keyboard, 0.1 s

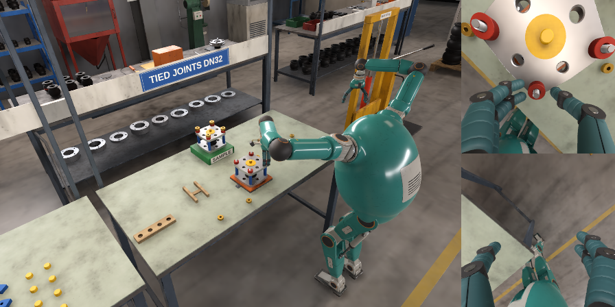R 751 891 1823, 1 100 0, 100 -1 -3, 121, tips 0 -70 145, 12 68 146, -12 68 147. L 138 985 1338, 0 100 1, -2 -1 100, 39, tips 0 28 145, 12 -30 146, -12 -27 147. Base. Camera 1111, -3 57 82, 100 5 0

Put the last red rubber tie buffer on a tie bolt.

R> x1 L> r6 s1 z2 index 0 1 1
